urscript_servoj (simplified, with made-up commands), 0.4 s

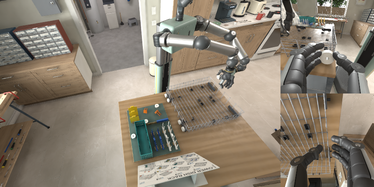R joints 102 -12 -123 62 -64 15 97, 622 63 144, 19 -7 -98, 35 94 0, 21, tips 0 -20 145, 23 18 146, 0 19 146, -23 18 146. L joints 70 41 -109 54 -53 87 91, 501 200 114, -30 -94 -14, -95 31 0, 25, tips 0 22 145, 23 -16 145, 0 -21 147, -23 -20 146. Torso joints 837. Base. Camera 891 -939 1014, -59 31 -75, 56 82 -10
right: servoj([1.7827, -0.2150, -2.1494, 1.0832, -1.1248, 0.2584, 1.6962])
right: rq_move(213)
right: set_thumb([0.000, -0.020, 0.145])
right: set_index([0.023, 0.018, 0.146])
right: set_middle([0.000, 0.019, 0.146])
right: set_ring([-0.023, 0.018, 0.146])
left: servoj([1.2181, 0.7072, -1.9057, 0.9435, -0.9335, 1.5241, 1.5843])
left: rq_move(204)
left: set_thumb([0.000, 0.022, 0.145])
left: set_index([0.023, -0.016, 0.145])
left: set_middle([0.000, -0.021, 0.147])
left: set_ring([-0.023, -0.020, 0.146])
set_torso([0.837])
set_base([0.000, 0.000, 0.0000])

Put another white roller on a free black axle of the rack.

right: servoj([1.7847, -0.2035, -2.1465, 1.0987, -1.1238, 0.2507, 1.6987])
right: rq_move(212)
right: set_thumb([0.000, -0.020, 0.144])
right: set_index([0.023, 0.019, 0.147])
right: set_middle([0.000, 0.020, 0.146])
right: set_ring([-0.023, 0.019, 0.146])
left: rq_move(235)
left: set_thumb([0.000, 0.015, 0.143])
left: set_middle([0.000, -0.016, 0.145])
left: set_ring([-0.023, -0.014, 0.144])
